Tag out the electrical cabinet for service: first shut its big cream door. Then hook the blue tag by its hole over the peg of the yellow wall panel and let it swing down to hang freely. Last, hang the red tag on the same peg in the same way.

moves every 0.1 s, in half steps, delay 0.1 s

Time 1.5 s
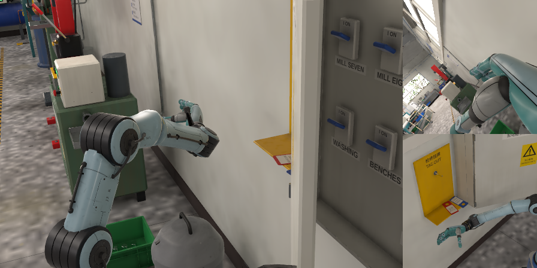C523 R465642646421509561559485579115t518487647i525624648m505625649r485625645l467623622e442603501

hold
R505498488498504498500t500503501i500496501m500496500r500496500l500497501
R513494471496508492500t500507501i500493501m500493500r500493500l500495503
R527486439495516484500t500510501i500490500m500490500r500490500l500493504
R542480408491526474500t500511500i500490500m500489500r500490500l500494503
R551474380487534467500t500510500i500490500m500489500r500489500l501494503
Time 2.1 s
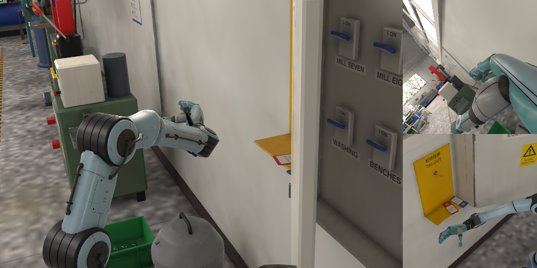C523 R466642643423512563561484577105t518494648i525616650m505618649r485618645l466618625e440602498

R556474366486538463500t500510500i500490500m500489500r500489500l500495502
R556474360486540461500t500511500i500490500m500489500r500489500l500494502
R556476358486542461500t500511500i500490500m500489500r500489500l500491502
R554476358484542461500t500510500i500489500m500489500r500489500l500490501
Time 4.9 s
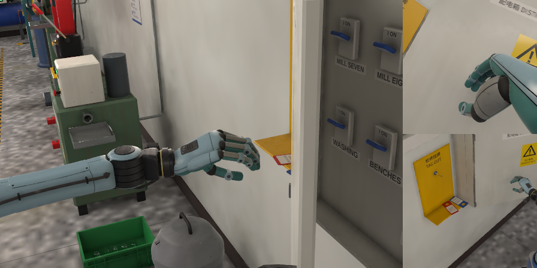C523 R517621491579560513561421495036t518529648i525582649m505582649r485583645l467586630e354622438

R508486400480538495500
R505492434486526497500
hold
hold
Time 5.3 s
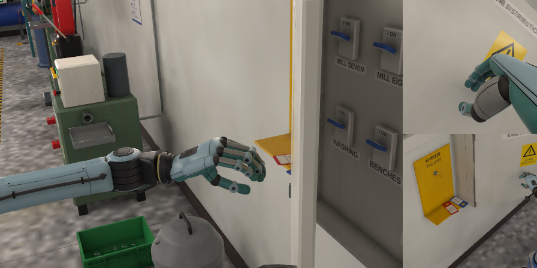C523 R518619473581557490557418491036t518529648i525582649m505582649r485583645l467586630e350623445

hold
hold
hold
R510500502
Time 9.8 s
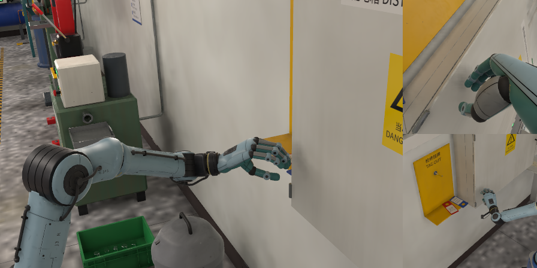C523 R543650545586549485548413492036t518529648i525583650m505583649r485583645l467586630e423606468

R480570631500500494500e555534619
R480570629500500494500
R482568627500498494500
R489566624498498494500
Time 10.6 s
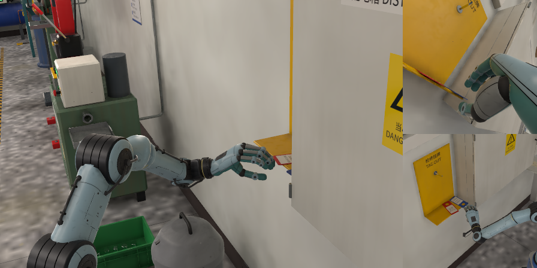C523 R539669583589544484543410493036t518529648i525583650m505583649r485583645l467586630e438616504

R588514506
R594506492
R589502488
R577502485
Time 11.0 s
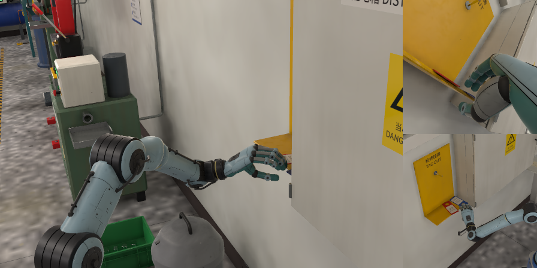C523 R551673586589543484542410493036t518529648i525583650m505583649r485583645l467586630e444620510

R559500489
R540500490
R524500495
hold
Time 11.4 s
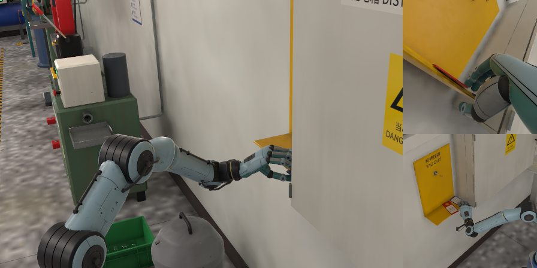C523 R561673585589543484542410493036t518529648i525583650m505583649r485583645l467586630e448621511

hold
hold
hold
R500502500
R502506500
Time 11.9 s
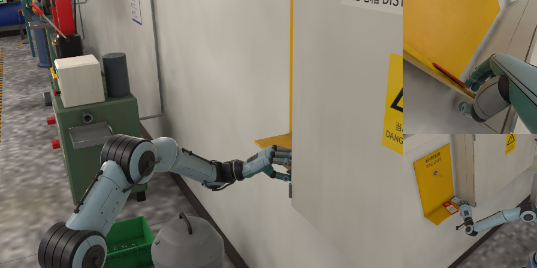C523 R563673584589543485542410493036t518529648i525583650m505583649r485583645l467586630e449621511

R502510500
R502514500
R500512500
R500512500
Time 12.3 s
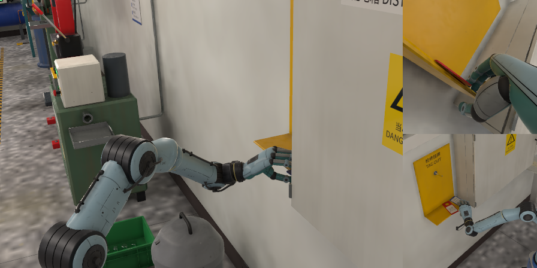C523 R563674584589543485542409493036t518529648i525583650m505583649r485583645l467586630e449622512

R496508498
R490506496
R482504493
R476504491i499498499m500498499
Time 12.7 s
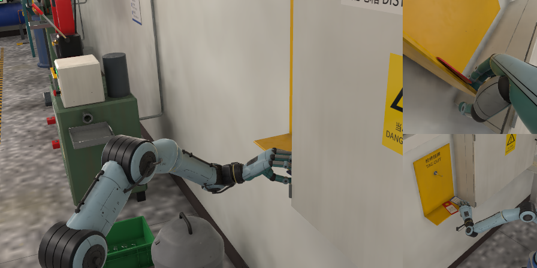C523 R562675584589542485542409493038t518529648i525584650m505585650r485583645l467586630e449622512

R476502491m500497499
R478502491i499497499
R486496493498500498500m500496499
R492492496498500496500i500496499
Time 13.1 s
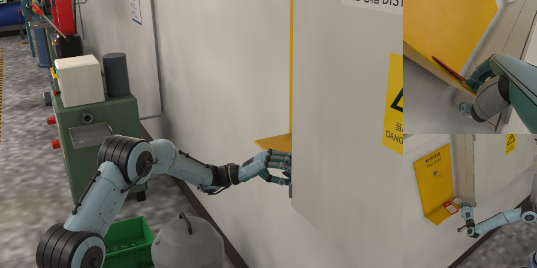C523 R559675583589542485542409493038t518529648i525584649m505584649r485583645l467586630e448621510

R492486498496504490500
R486484495497510484500
R480484493495518478500i500500501m501500500
R474488489493524474500i500502501m500501501
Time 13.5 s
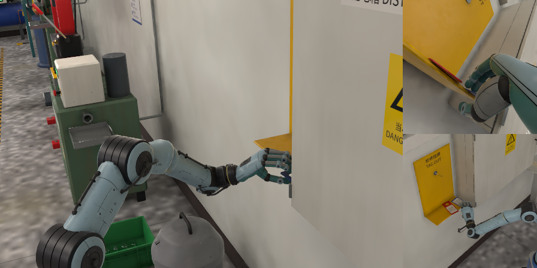C523 R557673582591537482536407493034t518529648i525581648m505581648r485583645l467586630e447621511

R474492489493524472500m500502501
R476494489493522476500
R484496493495516482500
R490496496
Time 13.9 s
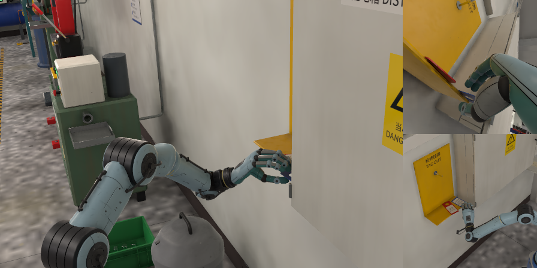C523 R554671580592524470523403493036t518529648i525582649m505583649r485583645l467586630e449625516

hold
hold
R500500500
hold
R500500500i500498500m500498500r500498500l500498500
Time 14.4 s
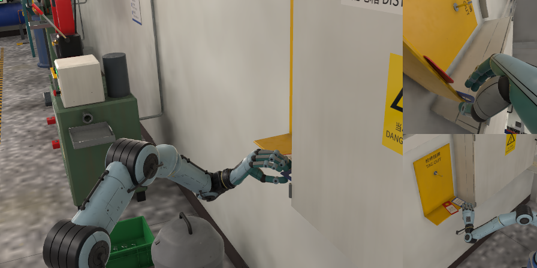C523 R553671579592520467519402493036t518529648i525582649m505583649r485583645l467586630e450627518

R498500500t500504500i500495500m500494500r500495500l500495500
R496500498r500495500l500495500
R494500498i500495500m500494500r500495500l500495500
Rt500503501i500495500m500494500r500495500l500495500
R496500498t500503501i500495500m500494500r500495500l500495500
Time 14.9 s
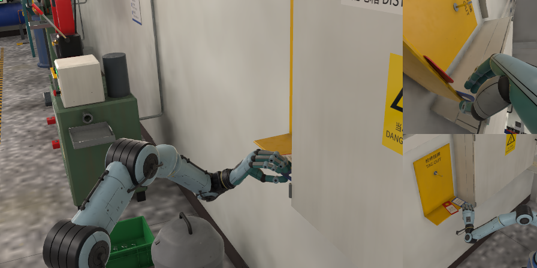C523 R552671579592520467519402493027t518533648i525577649m505577649r485578645l467581630e450626518

Rt500504500i500494500m500494500r500495500l500495500
Rt500506500i500494500m500494500r500495500l500495500
Rt500506500i500494500m500494500r500495500l500495500
Rt499505500i500494500m500494500r500495500l500495500
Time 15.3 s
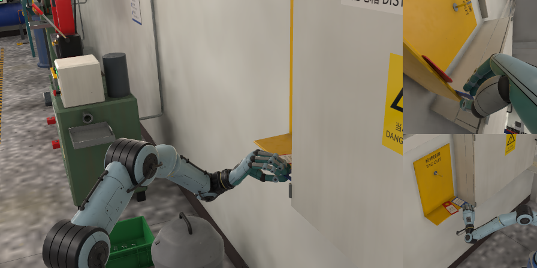C523 R552671579592520467519402493015t518537648i525570649m505569650r485572645l467574630e449626518

Rt499506500i500494500m500494500r500495500l500495500
Rt500506500i500494500r500495500l500495500
Rt500506500r500495500l501495500
Rt500502499m500498499r500495500l501495500
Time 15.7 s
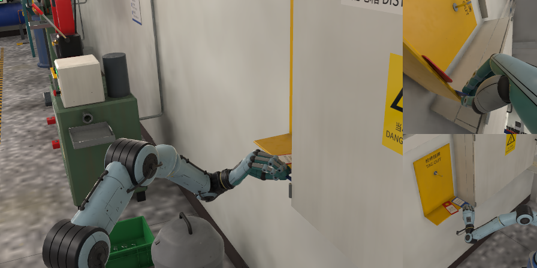C523 R552671579592520467519402493002t518544649i525563650m505563650r485565645l467568630e449626518

Rt501510496i500494497m500495497r500494500l500493500
Rt502519492i499490495m501493496r500495500l500495500
R500498500t503525490i499487494m501492496
R498492500498498500500
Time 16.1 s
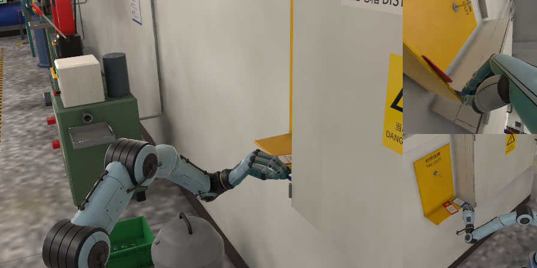C523 R552671579592520467519402493000t518546648i525562649m505562649r485559645l467561630e449626518

R496484500494498500500t502522491
R492472498490496498500
R490462500486492495500
R486460505484484491500
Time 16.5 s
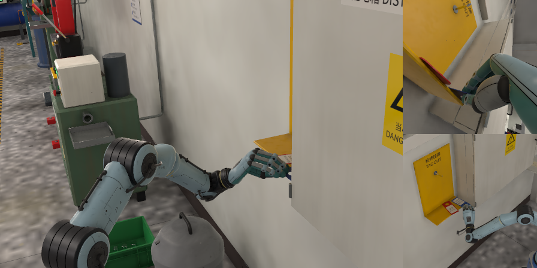C523 R551669579593519467519402496000t518547647i525562649m505561649r485557645l467560630e449625516

R483464513486476491500
R481474525490466490500
R479484533494458490500
R478492539496450490500
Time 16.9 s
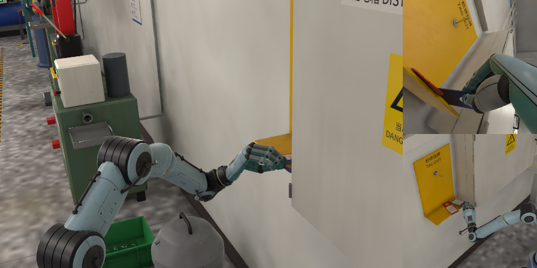C523 R549663581596513476514401505000t518548647i525562649m505562649r485557645l467560630e446622511

R476494541498448490500
R478496543498446492500
R478496543500446492500
R480498543500446492500
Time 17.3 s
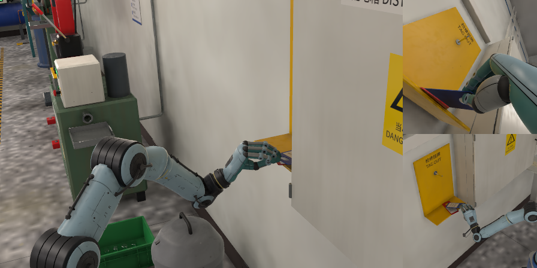C523 R546661588600507501507401509000t518548647i525562649m505562650r485557645l467560630e444620506

R480500545500446492500
R484504545500446492500t502519492i499486494m500491495
R486508545500446492500
R488514546500446494500
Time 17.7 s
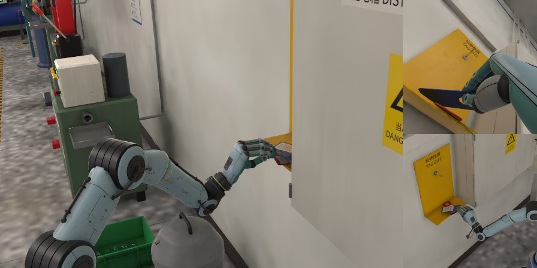C523 R543661597596503529500401510000t518548647i525562649m505562650r485557645l467560630e444620502

R492518548502446496500
R494520548504444496500
R496522550504444496500
R496522548504444496500
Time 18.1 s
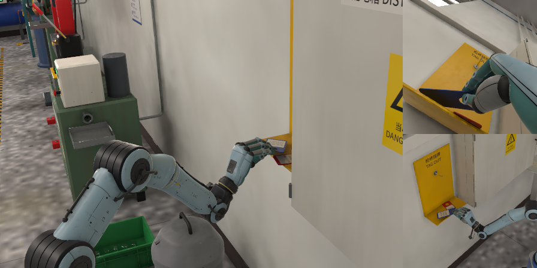C523 R540663605584500554495401509000t518548647i525562649m504562649r485557645l467560630e448621502

R496522550502446496500
R498524548502448498500
R498524544502452498500
R500526536504460500500
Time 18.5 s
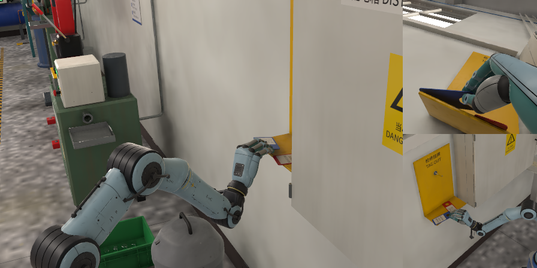C523 R539666614565498576491401505000t518548647i525562649m504562649r485557645l467560630e455625505

R503524526504470500500
R505520516502480502500
R504516510502488502500
hold
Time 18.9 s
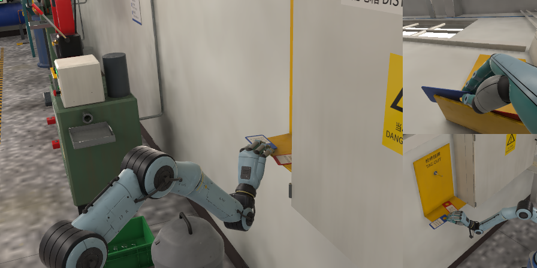C523 R538670619550497586490401502000t518548647i525562649m504561649r485557645l467560630e461629508

hold
hold
hold
Rt500510497i499493497m501496498
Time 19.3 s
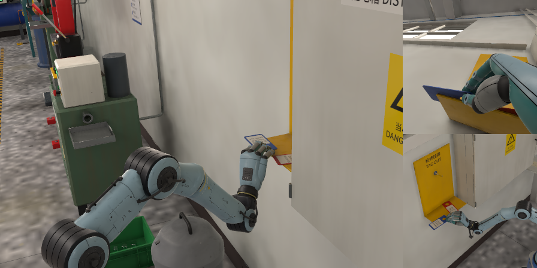C523 R538671620548496588491400501000t518547647i525563649m505561649r485557645l467560630e462630509

Rt500501500i500499500m500499500
Rt500499500i500501500m500501500r500501500l500501500
hold
Rt500500499i500501499m500501499r500502500l500502500
Rt500499500i500501500m500501500r500502500l500502500
Rt500495500i500505500m500505500r500506500l500505500
